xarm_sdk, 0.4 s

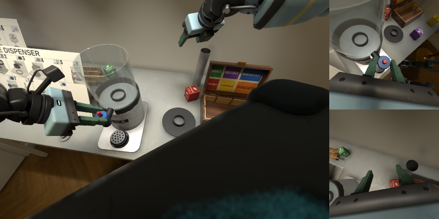R 535 -350 280, 58 -6 -81, -12 -99 -1, 65. L 418 41 214, 3 -63 -78, -100 -6 0, 35. Base. Camera 155 -34 542, 49 -27 -83, -48 -88 0
right.set_servo_cartesian([535.3, -350.3, 280.0, -179.5, -35.6, -6.9])
right.set_gripper_position(502)
left.set_servo_cartesian([418.4, 41.3, 214.5, 179.7, -39.1, -86.6])
left.set_gripper_position(268)
base.move(0.0, 0.0, 0.0)

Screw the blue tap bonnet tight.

right.set_servo_cartesian([535.5, -350.5, 280.3, -179.5, -35.6, -6.9])
left.set_servo_cartesian([420.5, 41.1, 214.6, 180.1, -39.2, -108.7])
left.set_gripper_position(232)
base.move(0.1, 0.0, 0.0)
